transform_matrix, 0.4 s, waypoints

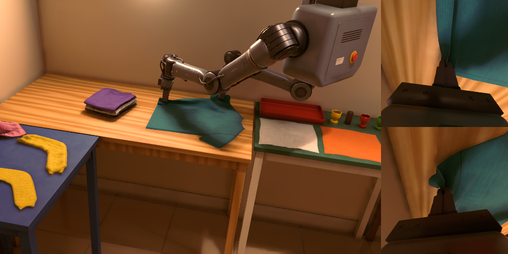R 501 -1 864, 13 10 -99, -86 51 -6, 6. L 672 228 833, 14 -1 -99, -67 74 -10, 4. Base. Camera -715 1319 1628, 65 -60 -47, -65 -76 7
right matrix: -0.494 -0.859 0.132 0.501 -0.856 0.507 0.102 -0.001 -0.154 -0.062 -0.986 0.864; gripper: 0.006
left matrix: -0.730 -0.668 0.142 0.672 -0.676 0.737 -0.009 0.228 -0.098 -0.102 -0.990 0.833; gripper: 0.004
base: 0.000 0.000 0.000

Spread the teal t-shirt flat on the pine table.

right matrix: -0.624 -0.735 0.265 0.466 -0.738 0.666 0.110 0.036 -0.258 -0.127 -0.958 0.891; gripper: 0.007
left matrix: -0.724 -0.660 0.201 0.660 -0.682 0.729 -0.064 0.241 -0.104 -0.184 -0.977 0.844; gripper: 0.001
